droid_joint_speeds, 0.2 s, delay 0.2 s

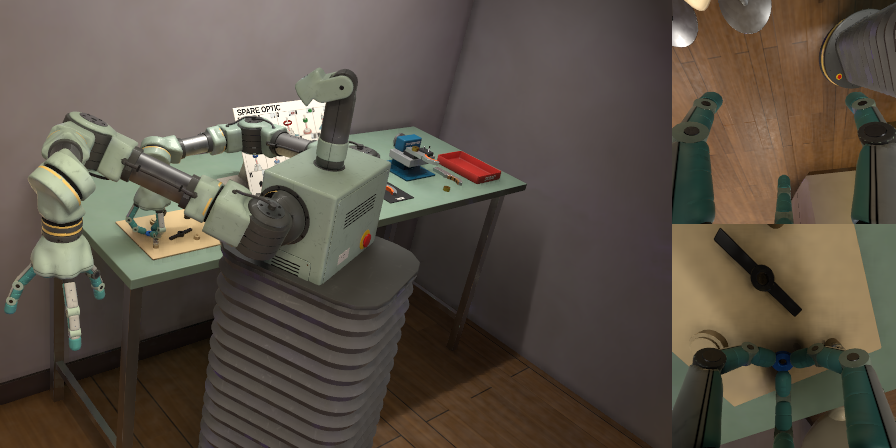R joints 83 18 -95 81 -126 98 115, 546 -63 10, 0 0 -100, -17 99 0, 19, tips 0 -19 133, 14 8 133, -15 8 133. L joints 108 19 69 111 28 119 95, 187 580 257, 0 0 -100, 0 -100 0, 142, tips 0 82 147, 71 -41 147, -71 -41 147. Torso joints 379. Base. Camera -564 1287 987, 35 -82 -45, -87 -46 18

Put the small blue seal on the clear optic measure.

[0.33, 0.39, -0.01, 0.46, 0.18, 0.16, -0.51, 0.97, 0.000, 0.000, 0.000, 0.000, 0.000, 0.000, 0.000, 0.000, 0.000, 0.00, 0.00, 0.00, 0.01, 0.00, 0.00, 0.00, 0.00, 0.000, 0.000, 0.000, 0.000, 0.000, 0.000, 0.000, 0.000, 0.000, 0.000, 0.000, 0.000, 0.00]
